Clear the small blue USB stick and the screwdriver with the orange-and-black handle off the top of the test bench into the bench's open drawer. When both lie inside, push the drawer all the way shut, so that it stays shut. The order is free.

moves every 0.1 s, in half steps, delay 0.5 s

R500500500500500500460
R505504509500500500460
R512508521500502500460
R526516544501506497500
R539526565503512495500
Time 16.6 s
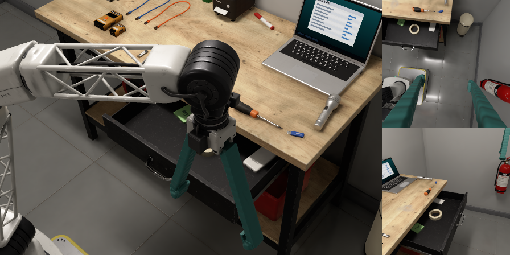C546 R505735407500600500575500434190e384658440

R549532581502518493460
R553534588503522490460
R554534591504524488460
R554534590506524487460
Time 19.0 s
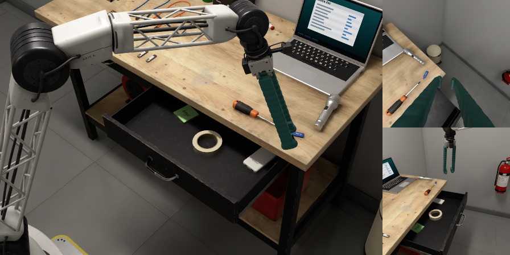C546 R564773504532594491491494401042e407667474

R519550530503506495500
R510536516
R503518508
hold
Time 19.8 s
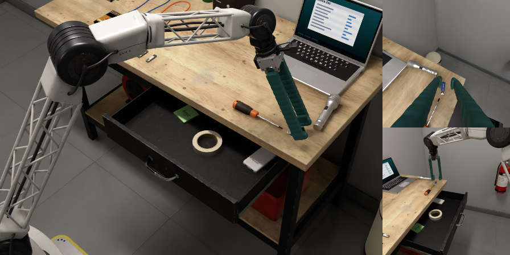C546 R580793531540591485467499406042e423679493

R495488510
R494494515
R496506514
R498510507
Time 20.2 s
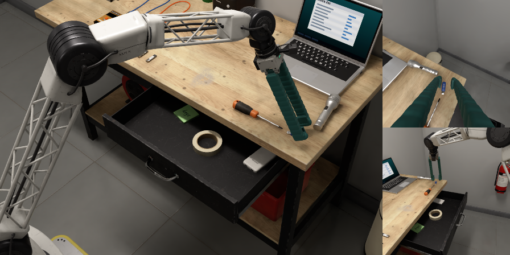C546 R580794531540591486467500406042e423679492

R499504503
hold
hold
hold
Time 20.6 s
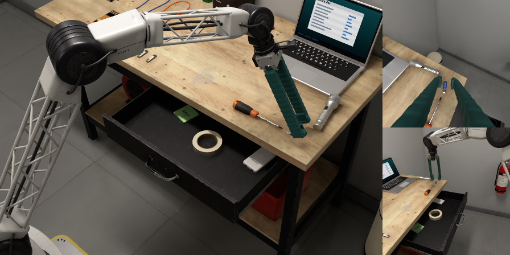C546 R579793533540591486467500406042e422678493

R499502498
R499506498
R498510501
R498512501
R500510500
R500508500
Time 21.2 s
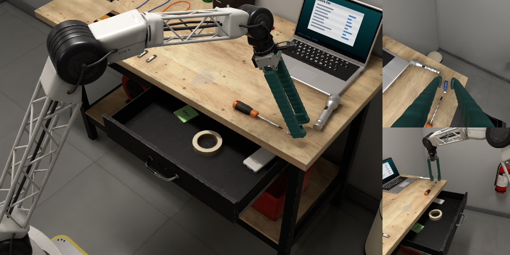C546 R579794534540591486467500406042e423679494

R500510500
R500510500
R500510500
R500510500
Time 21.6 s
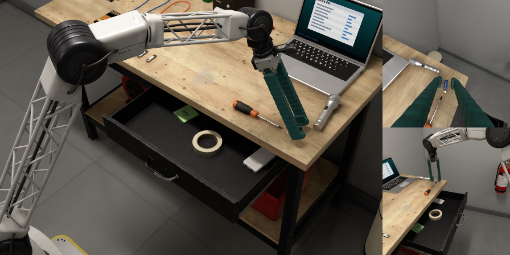C546 R579796534540591486467500406042e423679494

R500510500
R499510498
R497506499
hold
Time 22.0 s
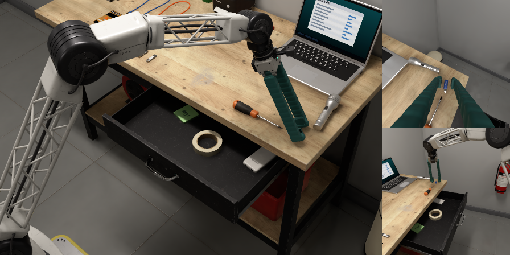C546 R579798534540591486467500406042e423679494

R500500500
hold
hold
hold
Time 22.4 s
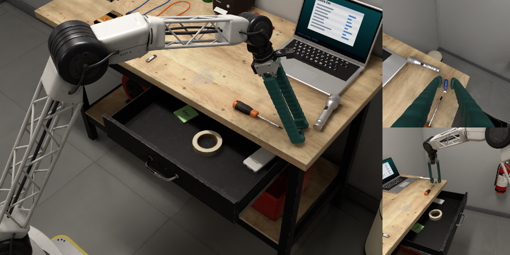C546 R579800534540591486467500406042e423679494

hold
hold
R500500500500500500468
hold
hold
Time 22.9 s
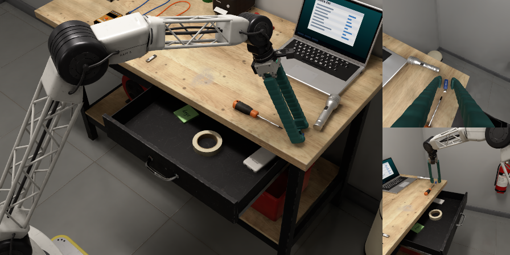C546 R579800534540591486467500406041e423679494

hold
hold
hold
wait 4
R500494500
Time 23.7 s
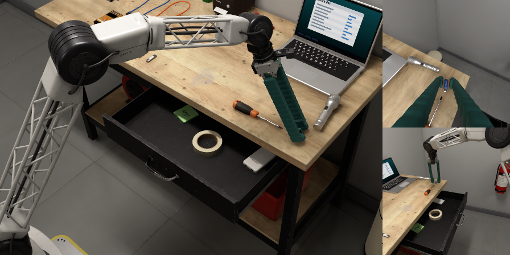C546 R579800534540591486467500406025e423679494

R497484499
R495468497
R490454495
R485450494
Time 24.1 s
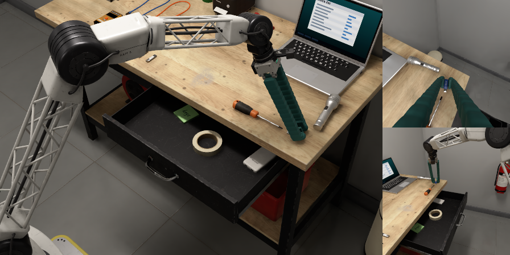C546 R579800534540591486467500406016e423679494

R485460494
R490476497
hold
hold
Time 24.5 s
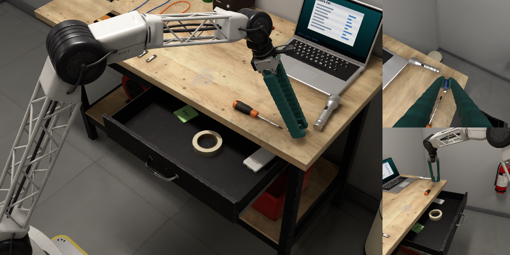C546 R578795533540591486467500406016e422678493

hold
R497500499
R492500496500502500500
R480498492
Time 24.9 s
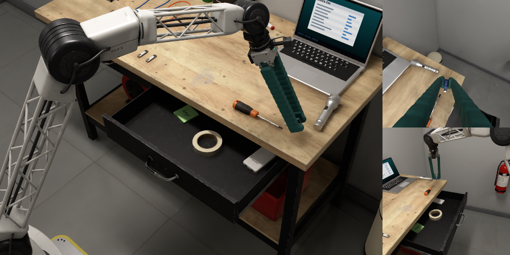C546 R576788532540591486467500406016e419676492

R459498484
R432500474
R415504468
R405514463
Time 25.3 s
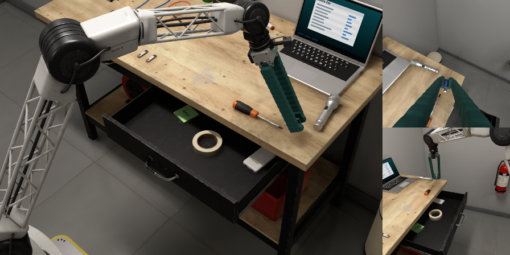C546 R576788532540591486467500406016e419676492

R405528463
R410542465
R418558469
R428574474
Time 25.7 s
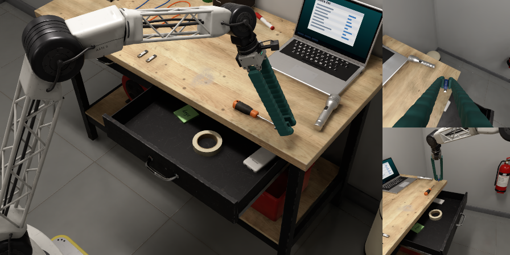C546 R565789528541590486467500406016e410671488

R439584476
R451592481
R459596484
R464598487
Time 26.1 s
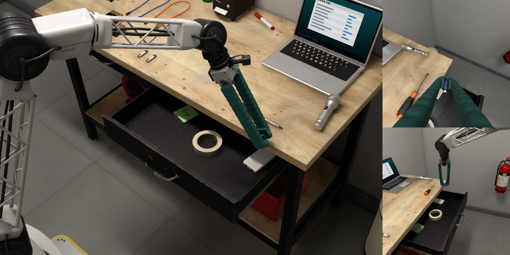C546 R545796520542590486467501406016e393663481

R471592489
R483578493
R492560496
R497538499
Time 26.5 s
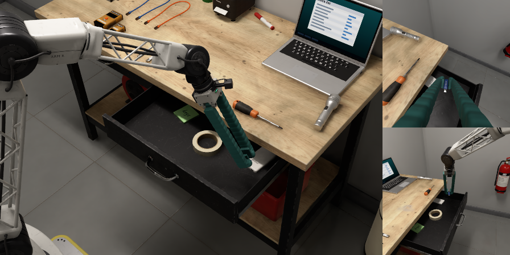C546 R532815516541590486466500406016e387661478

R500520500500500500516
R500510500
hold
hold
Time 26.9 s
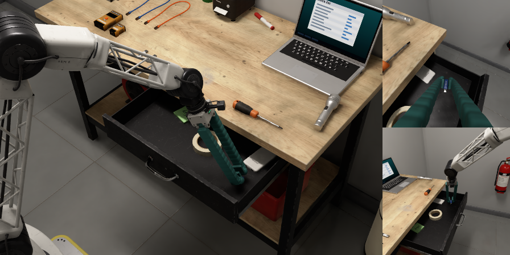C546 R527834514540590485466500406016e391662481

hold
hold
hold
hold
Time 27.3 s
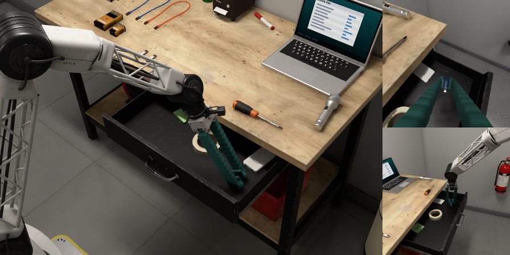C546 R527838514540590485466500406016e394664482

hold
hold
hold
hold
R500486500
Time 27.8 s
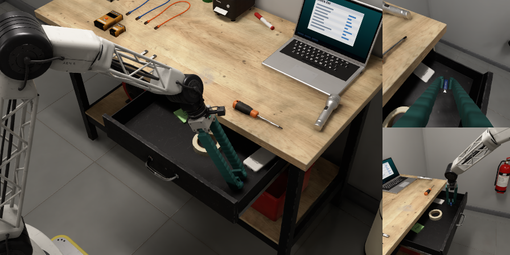C546 R527838514540590485466500406025e394664482

R500468500
R501442504503502503500
R503422508504506507530
R502406512506510511500
R501404516506514513500
R504402524507514515500
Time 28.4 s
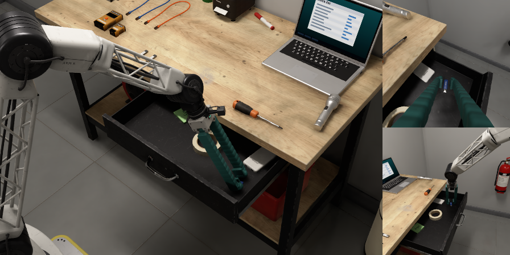C546 R527837514540590485466500406032e394663482

R507404532510514516500
R510410541510514516500
R514418552507516515500
R515432569507516515500
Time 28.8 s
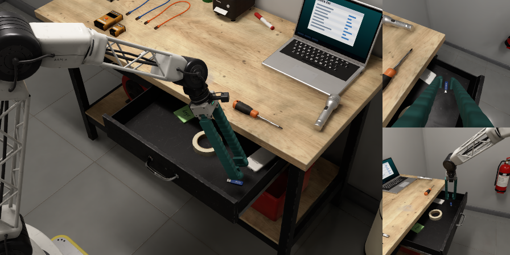C546 R527821515535593487462501407032e389661479

R517446581509514514500
R520462590509514514500
R522476596509514514500
R523492600510514516500
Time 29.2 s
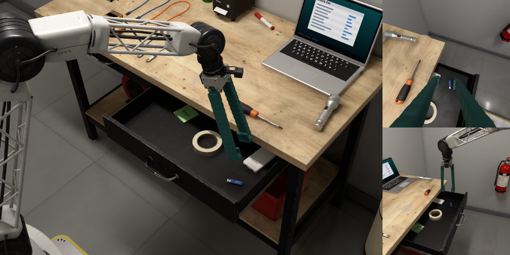C546 R528800522523597490452502412062e392662479

R522500596509514514500
R519510582508512510500
R513514563506508506500
R509520539
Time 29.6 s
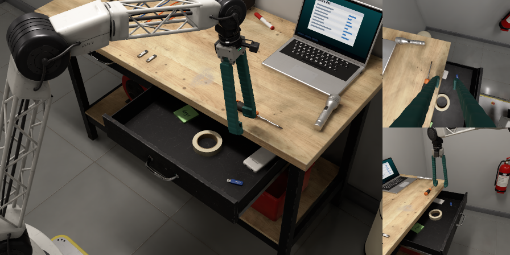C546 R532787538512599494443502418062e405669487

R506522517
R501514504
hold
hold
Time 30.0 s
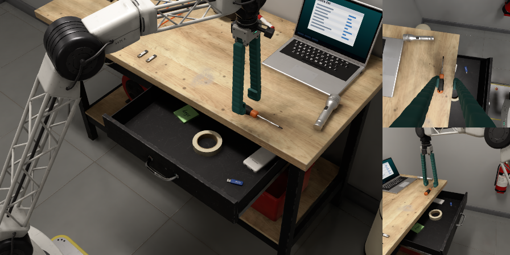C546 R536786558502600498435499424062e421680499

hold
R496510501501496502500
R492524503501492502500
R494540502500492500500
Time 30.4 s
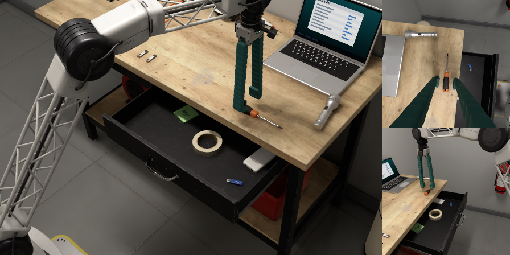C546 R537790564500600499434499425062e425682502

R496546499500496500460
R500538500500498500460
R500524500500500500460
R498510501502500499460
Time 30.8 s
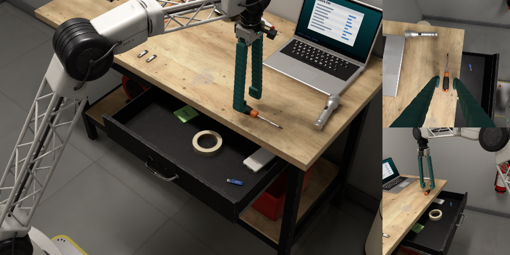C546 R537790564500600500435500424062e425682501

R500504500500500500465
hold
R500500500500500500464
hold
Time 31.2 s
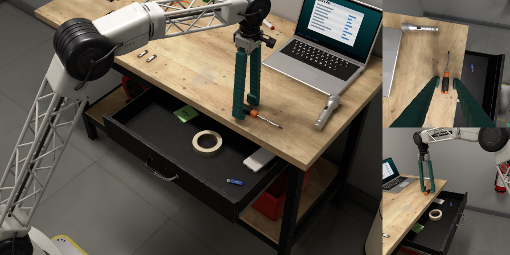C546 R536799564499600500438499422060e425682502

hold
hold
R500498500
R498488501
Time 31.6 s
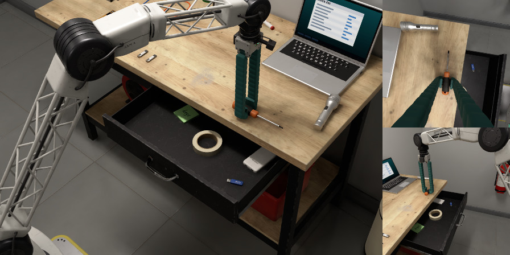C546 R536801564499600500438499422032e425683502

R496476501
R491458499
R487448498
R485454499
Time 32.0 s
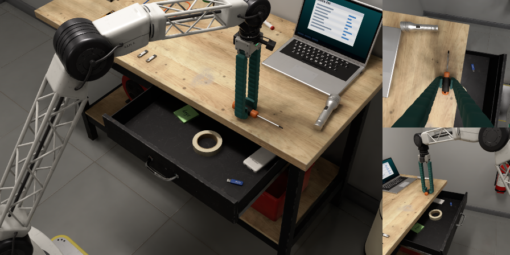C546 R536801564500600500438500422031e425682501

R487472500
R491486499
hold
hold
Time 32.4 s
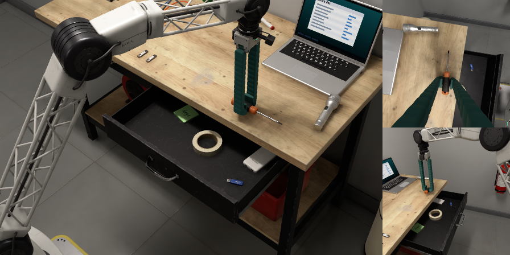C546 R535794564500600500438500422031e424681501

hold
R485498499
R466498499
R437498496
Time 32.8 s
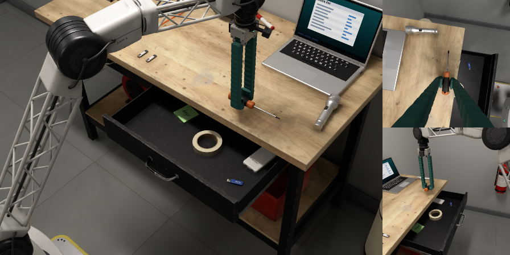C546 R532789564500600500438500422031e421680500

R414500495499502498500
R397498495
R392502494
R394514494499502504500
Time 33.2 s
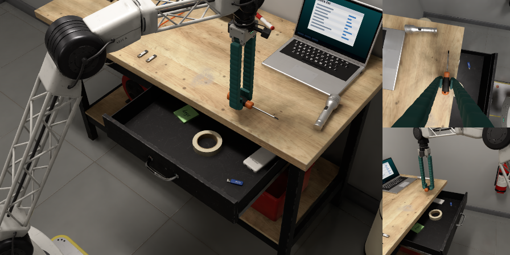C546 R530789563499600500438500422031e420679500

R397526495
R401540495501502504500
R408552495501502502500
R420566495501504502500
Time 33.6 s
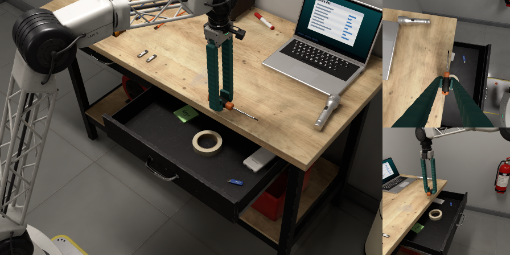C546 R511789563502600500437501422031e404670495

R429578497
R439588495
R446592497501502502500
R453594497
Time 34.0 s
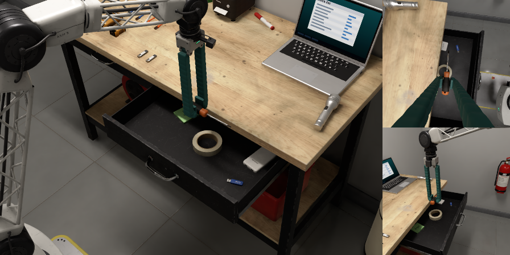C546 R492795562501600500436501423031e388663489

R459592497501502502500
R472582499501502502500
R485568501
R496546499
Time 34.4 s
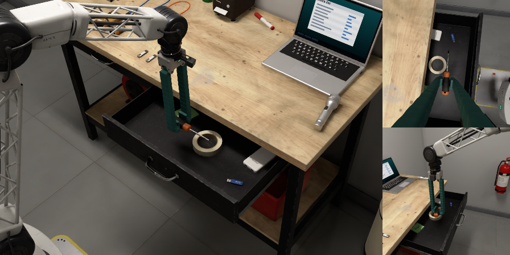C546 R476812561501600500435500424031e380660487

R499528498500500500517
R499512498
hold
hold
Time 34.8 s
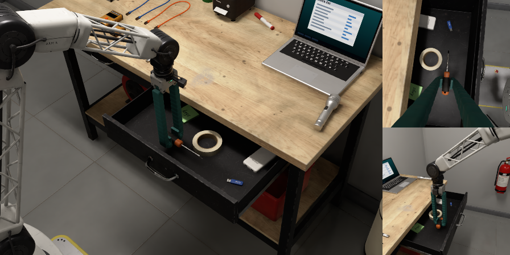C546 R467833560500600500433500425031e382661489

hold
hold
hold
hold
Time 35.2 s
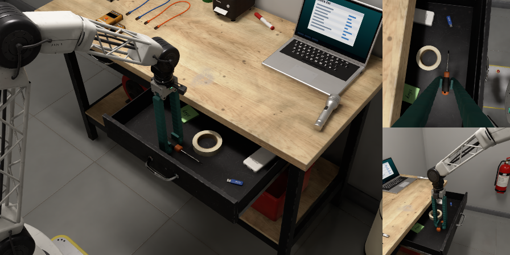C546 R467839560500600500433500425036e384662492

R499484498
R499466496
R497438492
R494418489500500500460
R493400485499500503460
R491398480499500503460
